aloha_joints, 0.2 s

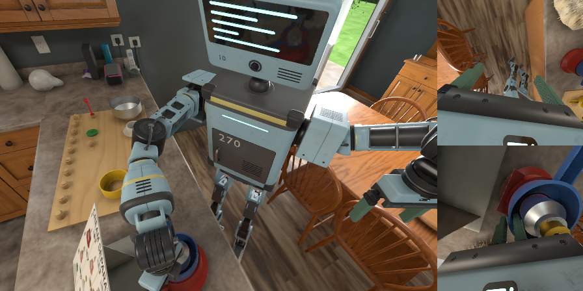R joints 105 -2 -104 49 -76 84 133, 561 -2 141, 0 0 -100, -99 -10 0, 15. L joints 16 116 22 115 128 -104 63, 271 403 388, 0 0 -100, 49 -87 0, 110. Torso joints 515. Base. Camera 652 164 797, -66 -30 -69, -47 88 6
[0.281, 2.028, 0.390, 2.015, 2.225, -1.807, 1.091, 1.00, 1.824, -0.031, -1.820, 0.850, -1.322, 1.460, 2.323, 0.13, 0.515, 0.000, 0.000, 0.000]

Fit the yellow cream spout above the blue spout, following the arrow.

[0.282, 2.027, 0.390, 2.015, 2.226, -1.807, 1.091, 1.00, 1.835, -0.027, -1.816, 0.858, -1.318, 1.468, 2.327, 0.13, 0.515, 0.000, 0.000, 0.000]
